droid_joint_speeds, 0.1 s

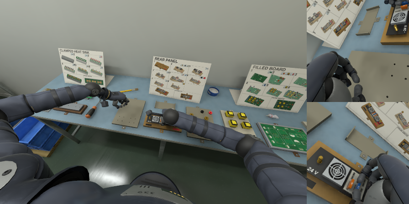R joints 51 19 -79 106 22 -85 80, 474 21 843, -7 8 -99, 100 4 -7, 6, tips 18 32 106, 18 60 108, 7 44 64, -10 42 57, -22 41 52. L joints 68 72 -87 106 88 -38 -15, 501 296 893, 0 0 -100, -72 70 0, 0, tips 18 -37 107, 19 -56 108, 6 -43 74, -10 -40 66, -22 -39 60. Torso joints 719. Base. Camera 126 16 1427, 64 13 -76, 19 -98 0

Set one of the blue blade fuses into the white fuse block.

[-0.01, 0.00, 0.01, -0.04, 0.03, 0.03, -0.02, 1.00, 0.000, 0.000, 0.000, 0.000, 0.000, 0.000, 0.000, 0.010, -0.012, 0.001, 0.009, -0.011, -0.003, 0.004, -0.009, 0.00, -0.01, 0.00, -0.02, 0.01, 0.00, -0.01, 1.00, 0.000, 0.000, 0.000, 0.000, 0.000, 0.000, 0.000, 0.000, 0.000, 0.000, 0.000, 0.000, 0.000, 0.000, 0.000, 0.000, 0.000, 0.000, 0.00]
